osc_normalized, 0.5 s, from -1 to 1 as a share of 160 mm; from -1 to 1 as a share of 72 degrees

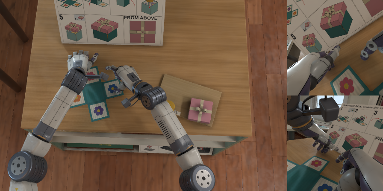R 766 -18 750, 11 59 -80, 86 35 37, 52, tips 15 3 122, 15 95 126, 6 44 74, -10 40 66, -21 39 60. L 810 91 730, 4 1 -100, -99 -11 -4, 0, tips 65 -96 80, 23 -81 105, 5 -84 111, -14 -79 106, -31 -69 91. Base. Camera 330 -146 2023, 28 0 -96, 2 -100 1

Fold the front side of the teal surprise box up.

[0.000, 0.000, 0.000, 0.000, 0.000, 0.000, -0.37, 0.007, 0.004, -0.001, 0.000, 0.000, 0.000, 0.000, 0.000, 0.000, 0.000, 0.000, 0.000, 0.000, 0.000, 0.000, -0.049, -0.097, -0.103, 0.007, -0.016, -0.094, 1.00, 0.000, 0.000, 0.000, 0.000, 0.000, 0.000, 0.000, 0.000, 0.000, 0.000, 0.000, 0.000, 0.000, 0.000, 0.000, 0.000, 0.000, 0.000]
